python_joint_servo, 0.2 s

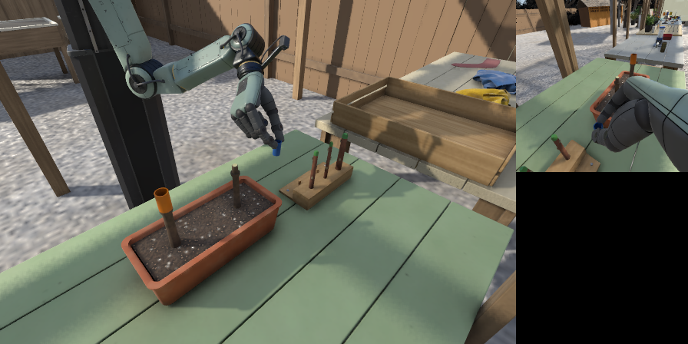R joints -47 9 108 -46 -91 108, 566 277 170, 53 31 -79, 50 -87 -1, 3, tips 19 41 149, 21 73 150, 8 54 76, -14 51 68. Torso joints 761. Camera 1048 -18 495, -71 37 -60, 46 89 0
arm.servo_j([-0.812, 0.150, 1.888, -0.796, -1.585, 1.889])
arm.gripper.move(0.003)
arm.move_thumb(0.019, 0.041, 0.149)
arm.move_index(0.021, 0.073, 0.150)
arm.move_middle(0.008, 0.054, 0.076)
arm.move_ring(-0.014, 0.051, 0.068)
torso.move(0.761)

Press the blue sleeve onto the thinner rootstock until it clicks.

arm.servo_j([-0.710, 0.103, 2.010, -0.747, -1.564, 1.768])
arm.gripper.move(0.000)
arm.move_thumb(0.022, 0.056, 0.144)
arm.move_index(0.023, 0.058, 0.145)
arm.move_middle(0.008, 0.053, 0.076)
